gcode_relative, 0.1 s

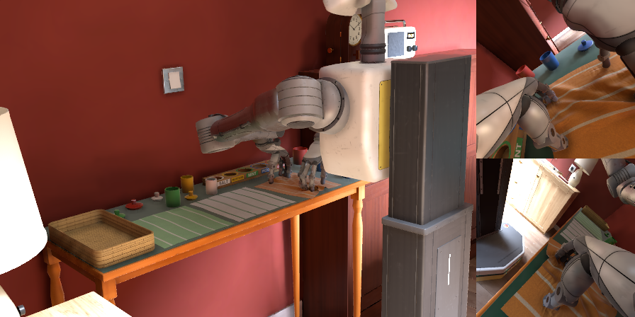R 444 -238 15, 0 0 -100, -14 99 0, 78, tips 11 6 134, 25 95 135, 5 104 133, -11 96 131. L 605 -217 15, 0 0 -100, -15 99 0, 78, tips 11 -6 134, 24 -98 135, 6 -103 134, -11 -96 131. Base. Camera -802 1226 596, 73 -64 -24, -67 -74 -4

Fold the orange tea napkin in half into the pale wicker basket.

T1 G91 G1 X0.0 Y0.0 Z0.0 A0.0 B0.0 C0.0 S70.1
T1 M100 (thumb) 0.3 6.3 0.0
T1 M100 (index) 0.2 -3.8 0.0
T1 M100 (middle) 1.0 -2.2 1.1
T1 M100 (ring) 0.0 -1.7 0.0
T2 G91 G1 X-0.1 Y0.0 Z-0.4 A0.0 B0.0 C0.0 S55.8
T2 M100 (thumb) 0.6 -7.6 -0.5
T2 M100 (index) -0.2 4.5 0.1
T2 M100 (middle) 0.0 2.9 0.1
